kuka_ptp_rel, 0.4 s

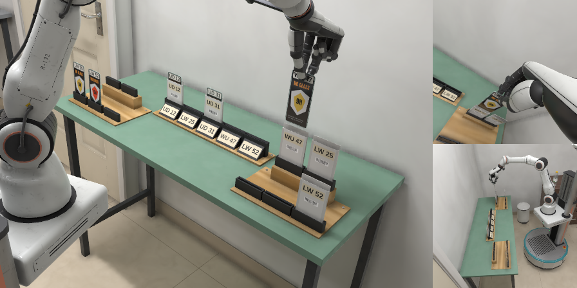R joints 55 16 81 14 58 -63, 533 -485 351, 9 -4 -100, 93 -34 10, 0, tips 22 58 176, 36 73 178, 11 74 177, -14 57 87, -29 54 77. Torso joints 492. Base. Camera -580 -690 770, 81 32 -50, 39 -92 5

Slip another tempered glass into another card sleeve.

PTP_REL {A1 -0.34, A2 0.93, A3 1.35, A4 1.60, A5 -2.56, A6 -0.40}
